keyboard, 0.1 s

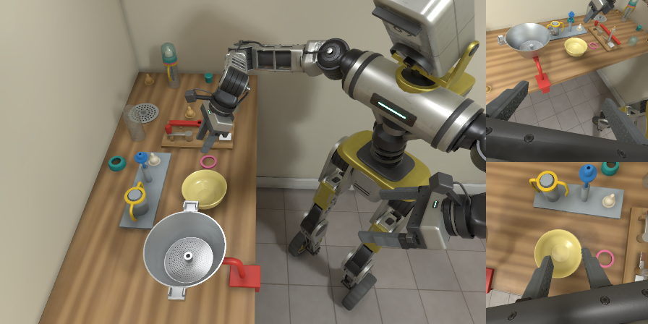R -108 684 642, -43 89 -14, -32 -1 95, 43. L 258 545 327, -68 62 39, 56 10 82, 110. Camera 896, 1 77 64, 100 -1 0

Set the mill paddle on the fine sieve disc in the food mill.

R> d6 f6 w24 e3 j1
